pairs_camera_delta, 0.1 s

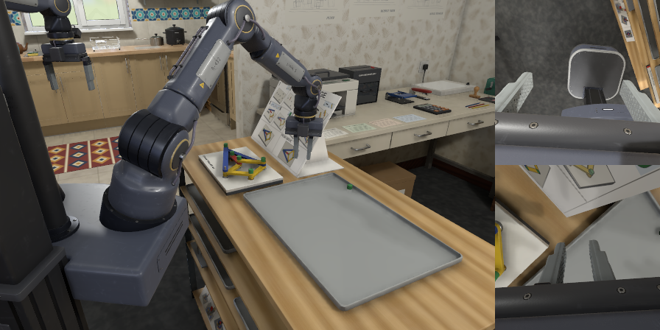R 177 -33 1093, 1 91 42, 97 10 -24, 29. L -530 -240 1028, 2 91 42, 99 4 -14, 110. Base. Camera 536, -2 -91 -42

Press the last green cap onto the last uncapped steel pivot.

R: position x=+31 y=+5 z=-13 rotation rx=+0.3 ry=+8.8 rz=+3.7 | L: position x=+0 y=+0 z=+0 | base forward=+0 left=+0 turn_left=+0.0
